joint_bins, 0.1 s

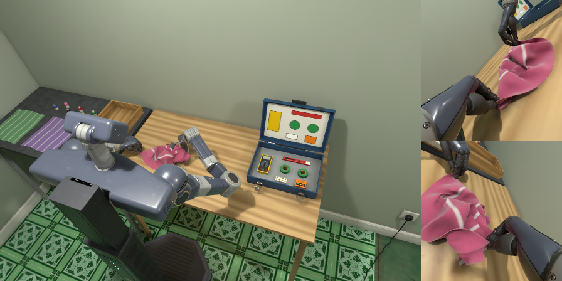R joints 29 52 -75 90 51 -65 0, 504 -2 47, 0 0 -100, 61 79 0, 0, tips 12 43 125, 23 49 125, 5 52 126, -10 42 56, -22 42 51. L joints 98 7 -64 105 58 -82 -62, 435 267 23, 28 -20 -94, -77 54 -34, 0, tips 16 -43 125, 26 -50 126, 6 -45 124, -10 -41 58, -21 -40 53. Torso joints 547. Base. Camera -367 -630 1250, 60 32 -74, 37 -92 -10

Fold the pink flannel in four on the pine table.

135 128 130 140 127 125 132 0 128 128 128 128 128 128 128 128 128 128 128 128 128 128 128 112 131 145 134 131 123 136 0 128 128 128 128 128 128 128 128 128 128 128 128 128 128 128 128 128 128 128
